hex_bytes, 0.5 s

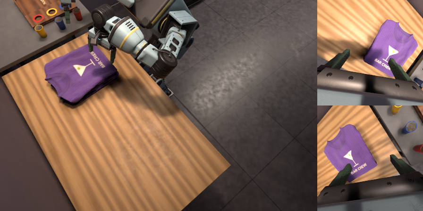R -475 812 924, -23 95 -19, -28 12 95, 110. L -261 811 652, -23 95 -20, -86 -10 50, 110. Base. Camera 1114, 1 90 43, 100 -1 0

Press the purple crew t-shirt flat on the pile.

6BE8266C983A8975370126C47DA6C67CE889AC7000800800800
